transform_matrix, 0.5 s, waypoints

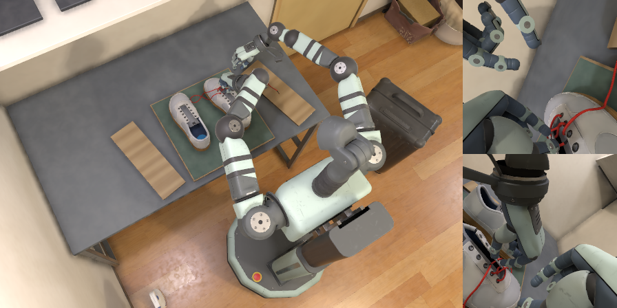R 635 -87 926, 2 30 -95, 19 93 30, 8, tips 13 24 105, 13 54 105, 6 36 63, -8 34 56. L 602 -11 873, 5 29 -96, -100 3 -5, 0, tips 13 -30 104, 13 -49 105, 5 -37 62, -9 -34 55. Base. Camera -35 455 2260, 26 -23 -94, -52 -85 6
right matrix: -0.981 0.194 0.017 0.635 0.190 0.935 0.301 -0.087 0.043 0.298 -0.954 0.926; gripper: 0.008; thumb: 0.013 0.024 0.105; index: 0.013 0.054 0.105; middle: 0.006 0.036 0.063; ring: -0.008 0.034 0.056
left matrix: -0.014 -0.998 0.054 0.602 -0.957 0.029 0.288 -0.011 -0.289 -0.048 -0.956 0.873; gripper: 0.000; thumb: 0.013 -0.030 0.104; index: 0.013 -0.049 0.105; middle: 0.005 -0.037 0.062; ring: -0.009 -0.034 0.055
base: 0.000 0.000 0.000

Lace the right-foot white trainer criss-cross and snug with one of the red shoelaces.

right matrix: -0.981 0.194 0.017 0.635 0.190 0.935 0.301 -0.087 0.042 0.298 -0.954 0.926; middle: 0.006 0.036 0.062
left matrix: -0.140 -0.988 0.061 0.603 -0.869 0.152 0.471 -0.011 -0.475 0.013 -0.880 0.859; gripper: 0.002; thumb: 0.013 -0.029 0.105; index: 0.013 -0.051 0.106; middle: 0.005 -0.037 0.063; ring: -0.008 -0.034 0.056
